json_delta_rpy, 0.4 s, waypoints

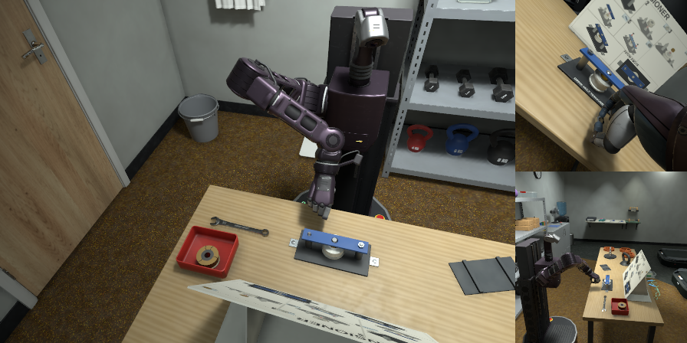R 440 -20 27, 5 0 -100, 100 5 5, 3, tips 15 26 90, 16 48 92, 5 37 55, -8 34 50, -18 33 45. Base. Camera 1013 40 771, -65 -28 -71, -32 95 -8

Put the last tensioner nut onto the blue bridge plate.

{"arm": {"position": {"x": 48.3, "y": -11.8, "z": 34.3}, "rotation": {"roll": 0.0, "pitch": 0.5, "yaw": 0.0}, "grip": 0.00, "thumb": {"thumb_x": 0.0, "thumb_y": 5.0, "thumb_z": -2.0}, "index": {"index_x": 0.8, "index_y": -4.5, "index_z": -2.3}, "middle": {"middle_x": 0.0, "middle_y": 0.0, "middle_z": -1.8}, "ring": {"ring_x": 0.0, "ring_y": 0.0, "ring_z": -1.9}, "little": {"little_x": 0.4, "little_y": -0.1, "little_z": -1.3}}, "base": {"forward": 0.0, "left": 0.3, "turn_left": 0.1}}
